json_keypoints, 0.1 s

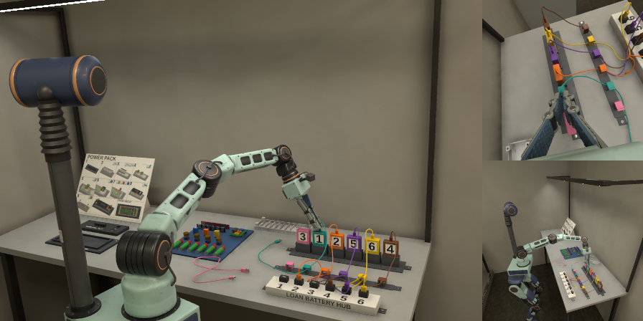R 745 -54 969, 12 -45 -88, -97 -22 -1, 5. Base. Camera -632 -895 1644, 73 63 -26, 64 -77 -6
{"arm": {"points": [731.3, 1.0, 1074.9, 757.2, -50.8, 969.1, 733.3, -56.3, 968.8]}, "base": [0.0, 0.0, 0.000]}

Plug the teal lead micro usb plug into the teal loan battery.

{"arm": {"points": [732.6, 0.4, 1069.3, 755.2, -50.3, 962.5, 735.7, -54.8, 962.3]}}
